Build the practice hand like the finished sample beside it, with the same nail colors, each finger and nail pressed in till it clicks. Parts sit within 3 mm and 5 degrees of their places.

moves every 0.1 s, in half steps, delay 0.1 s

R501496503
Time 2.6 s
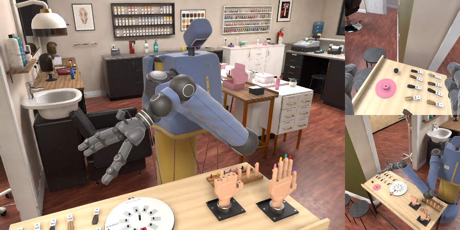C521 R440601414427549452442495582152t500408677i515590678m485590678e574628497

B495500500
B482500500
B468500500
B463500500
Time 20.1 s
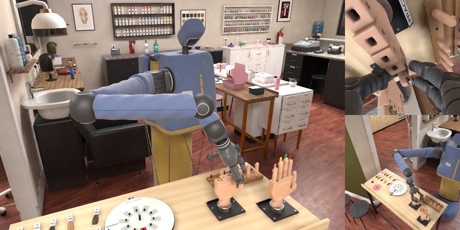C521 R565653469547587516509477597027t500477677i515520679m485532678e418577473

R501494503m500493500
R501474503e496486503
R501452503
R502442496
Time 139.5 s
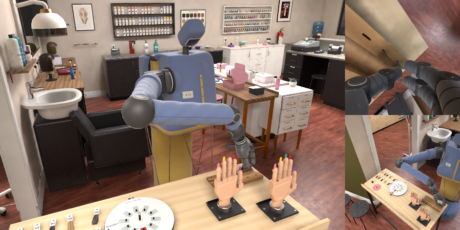C521 R595681533540587527533458584000t500489677i515511678m485511678e467578463

Rt500503499m500499500
Rt500506497i500496498m500496498
Rt500509496i500494497m500495498
R501488503i500493497m500495498
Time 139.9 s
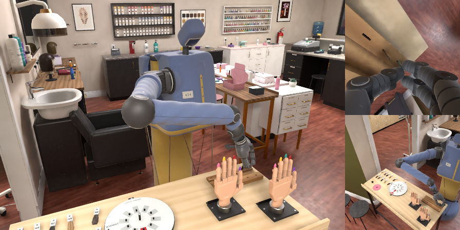C521 R595681533540587527533458584000t500492676i515508678m485508678e467578463

R501474503
R497448496
R489422487m500496498e463450505
R474408472501500498500e440446511
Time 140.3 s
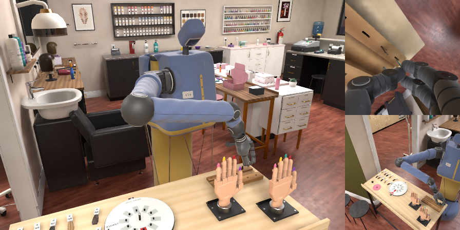C521 R595676533540587527533458584000t500494676i515507678m485507677e466575463

R458410455e407452511
R447418442502500496500i500493497e393466517
R443424433502500496500e388474522
R445426429502502496500e394480524
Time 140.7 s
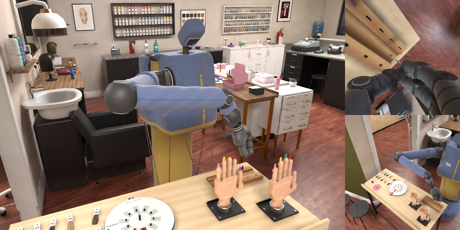C521 R587658524542586528533457584000t500494676i515507678m485506677e450565466

R446430428502502496500e399486527
R447432426e408486528
R448432424501500498500e414488529
R450432421502502496500e420490530
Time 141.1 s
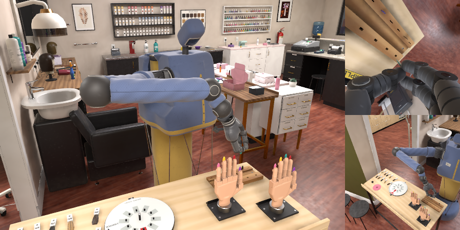C521 R575643508545585528532455583000t500494676i515507678m485506677e429561472

R451436419502502496500e427492529
R450438416e438492526
R453442415499500497500e448494524
R454442414500500496500e455492524
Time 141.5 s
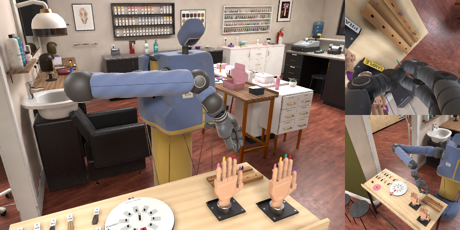C521 R564630491548583529532453582000t500494676i515507678m485506677e414558478

R454444412502502496500
R459452416501502498500
R466466427501502498500
R478490447
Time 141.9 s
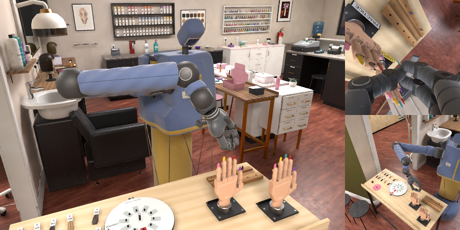C521 R554618472550581530531451581000t500494676i515507678m485506677e406557482

R491520470
R499530488
R503518499
Rt500506498
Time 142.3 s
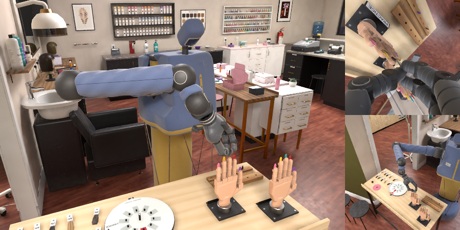C521 R551621464551581530531450581000t500494676i515507678m485506677e405558482

hold
hold
R502498501496500503500t500506497i500492497m500496499
R503500499494500503500e507490499
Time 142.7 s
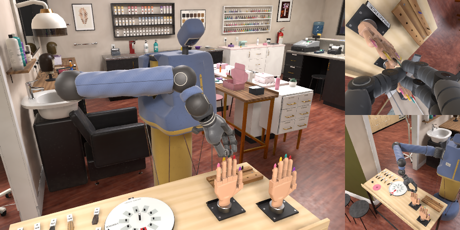C521 R551621464551581530531451581000t500494676i515507678m485506677e405559482

R503500499495502504500e504490500
R502500501m500495498
R501502503
R501502503
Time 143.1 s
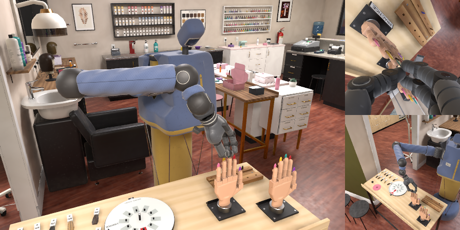C521 R551622463549583527533454582000t500494676i515507678m485506677e406557482

R501500503498500504500
R503498504496498507500
R506498506496496516500
R511500506496490520500
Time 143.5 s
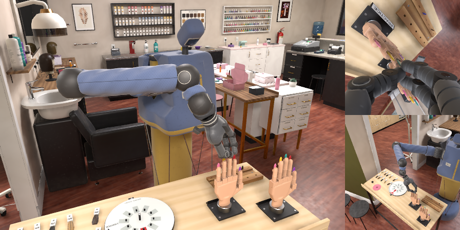C521 R551623463547584526534455583000t500494676i515507678m485506677e408556481

R512502504500480516500
R508500502504472509500
R502498501504480502500
R501496503
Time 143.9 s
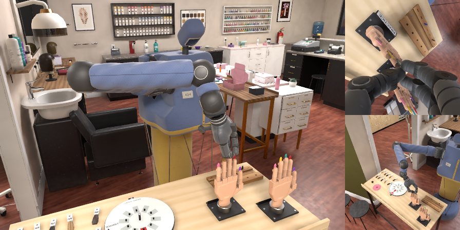C521 R553623463535588532527458587000t500494676i515506678m485506677e420549478

hold
hold
Rt500505498i500494498m500497499
Rt500502499i500498499m500499499
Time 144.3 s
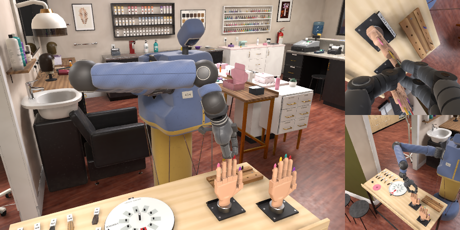C521 R552623463534588533524458587000t500494676i515507678m485506677e421549477

R501498503499500502500t500499500i500501500m500501500
Rt500498500i500502500m500502500
Rt500497500i500503500m500503500
Rt500495500i500504500m500505500
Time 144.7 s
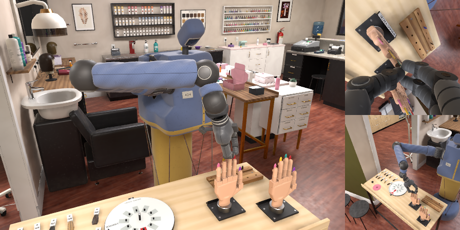C521 R553623463533588533524458587000t500493676i515508678m485507677e422548477

Rt500488500i500510500m500509501
Rt500487500i500508500
Rt500486501
Rt500496501
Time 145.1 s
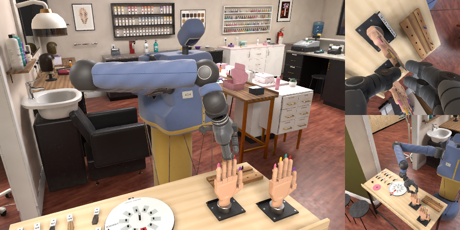C521 R553623463533588533524458587009t500483676i515515678m485515678e422548477

Rt500501501m500501500
Rm500501500
hold
Rt500501500
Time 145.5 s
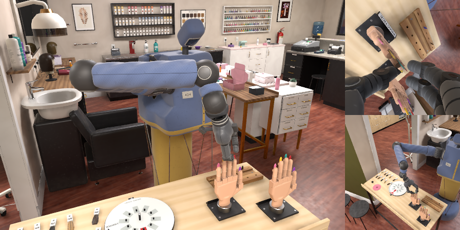C521 R553623463533588533524458587015t500480677i515518678m485517678e422548477

R501494503
R501484503
R500474500501504498500
R499478497500510496500e477500508
R497488494499516493500e463514510
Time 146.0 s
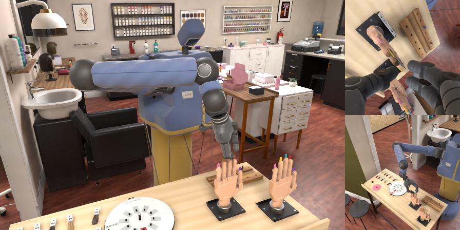C521 R553621463534588533525458587014t500480677i515518678m485517678e421548478

R495496493500520491500
R494498490500520491500
R496500491500520491500
R498498492500518491500
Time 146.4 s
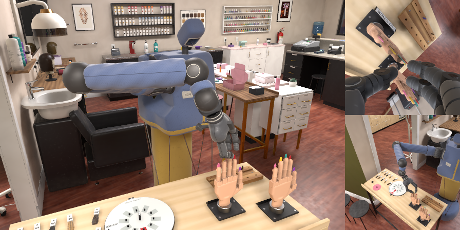C521 R552620460543586528534456583014t500480677i515518678m485517678e413551480

hold
hold
hold
hold
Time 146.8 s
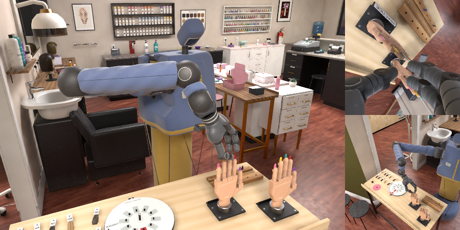C521 R551620459548584525539454580014t500480677i515518678m485517678e409555481

R500504504
R500510504
R501512503
R501510503
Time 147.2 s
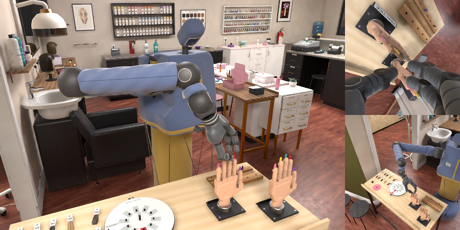C521 R551621459548584525538454580014t500480677i515518678m485517678e408555481

R501510503
R501512503
R502516501i500498500
R502518501i500497500
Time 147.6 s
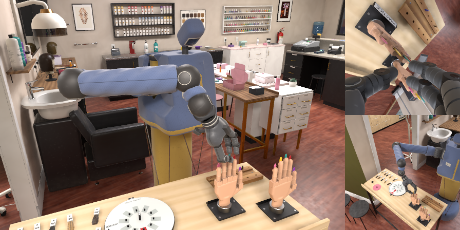C521 R551623459548584525538454580016t500480677i515520678m485517678e408556481

R503518504
R503516504i500494501
R502504505i500493501
R502492505i500492501
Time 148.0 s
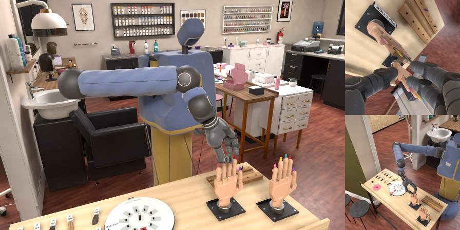C521 R551623459548584526538453580016t500480677i515522678m485517678e409557480

R502484505i500492500
R502478505e497488505
R502480505i500496499
Ri500499499
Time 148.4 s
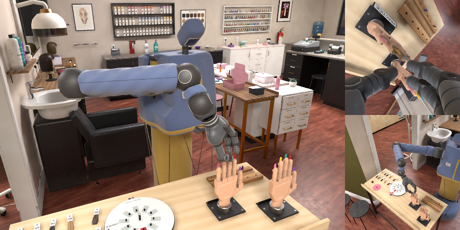C521 R551621459548584525538454580013t500480677i515515679m485517678e409556481

Ri500503500
Ri500504500
R501494503t500498500i500507500m500503500
R497472505t500489500i500513500m500511500
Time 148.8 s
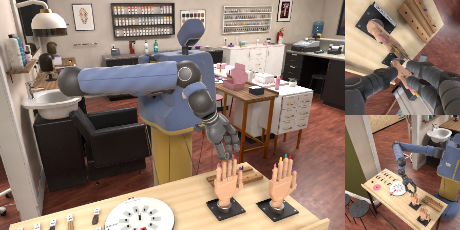C521 R551620459548584525538454580013t500480677i515516678m485517678e409555481

R491446509t500481500i500520500m500520500
R470436518t500475500i500525500m500525500
R445440527
R418456538e429502539
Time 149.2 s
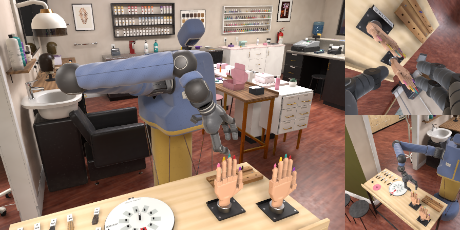C521 R547610461548584524539455580055t500460677i515538678m485538678e406552483

R404472544i500505500e415512548
R398480545m500502500
R403482545
R417484539
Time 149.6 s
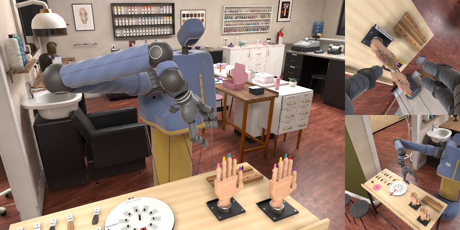C521 R527604469549584524538455580069t500453677i515545678m485545678e390554493

R435486531501500503500
R464492519
hold
R501498503
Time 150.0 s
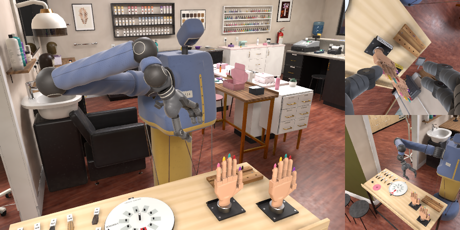C521 R516602474549584524539455580069t500453677i515545678m485545678e379559500

hold
hold
hold
R500498504
R500498504
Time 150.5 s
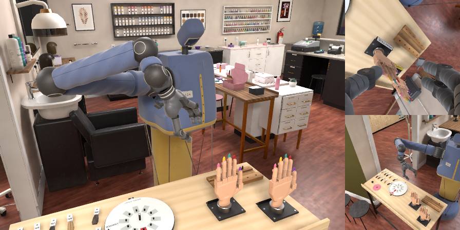C521 R515602474548584524539455580069t500453677i515545678m485545678e379559500

hold
R502496505
hold
hold
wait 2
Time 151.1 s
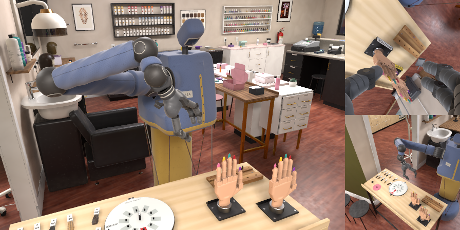C521 R515602475548584524539455580069t500453677i515545678m485545678e379559500

hold
hold
hold
hold
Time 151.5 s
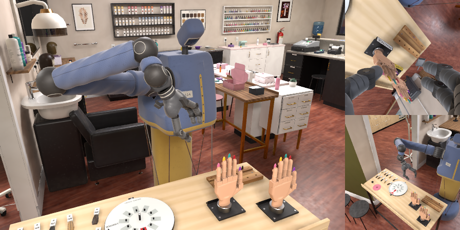C521 R515602474548584524539455580069t500453677i515545678m485545678e379559500

hold
hold
hold
hold
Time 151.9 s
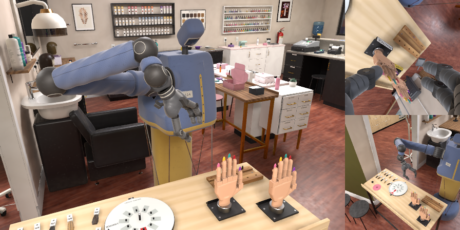C521 R515602474548584524539455580069t500453677i515545678m485545678e379559500

done
